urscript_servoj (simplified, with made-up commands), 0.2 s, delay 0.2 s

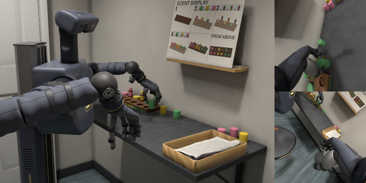R joints 83 105 -63 131 128 -75 -39, 304 -324 973, 0 0 -100, 39 92 0, 62, tips 15 9 125, 21 85 125, 4 85 126, -13 86 122, -27 88 109. L joints 106 113 -101 134 66 -64 14, 366 460 881, 3 24 -97, -99 12 0, 31, tips 15 -25 124, 24 -71 125, 6 -71 125, -10 -42 56, -22 -42 51. Torso joints 570. Base. Camera 436 -1190 1342, -9 97 -24, 100 9 1
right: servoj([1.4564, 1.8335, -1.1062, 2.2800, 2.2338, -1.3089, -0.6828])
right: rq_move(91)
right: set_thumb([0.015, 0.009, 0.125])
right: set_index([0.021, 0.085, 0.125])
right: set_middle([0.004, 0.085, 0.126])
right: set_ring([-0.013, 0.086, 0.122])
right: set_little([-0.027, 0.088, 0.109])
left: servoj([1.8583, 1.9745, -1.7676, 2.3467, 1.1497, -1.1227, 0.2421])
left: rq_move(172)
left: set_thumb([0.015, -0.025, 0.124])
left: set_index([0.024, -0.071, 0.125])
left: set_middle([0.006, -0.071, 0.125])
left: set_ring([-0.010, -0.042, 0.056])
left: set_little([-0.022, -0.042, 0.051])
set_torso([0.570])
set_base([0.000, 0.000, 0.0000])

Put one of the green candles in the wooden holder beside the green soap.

right: servoj([1.4581, 1.8332, -1.1032, 2.2789, 2.2360, -1.3124, -0.6812])
right: rq_move(90)
right: set_index([0.021, 0.086, 0.125])
right: set_middle([0.004, 0.086, 0.126])
left: servoj([1.8644, 2.1442, -1.7098, 2.2926, 1.2459, -1.1242, 0.0471])
left: rq_move(210)
left: set_thumb([0.016, -0.038, 0.121])
left: set_index([0.023, -0.065, 0.124])
left: set_middle([0.006, -0.066, 0.123])
left: set_ring([-0.010, -0.042, 0.057])
set_torso([0.569])
set_base([0.000, 0.000, -0.0005])
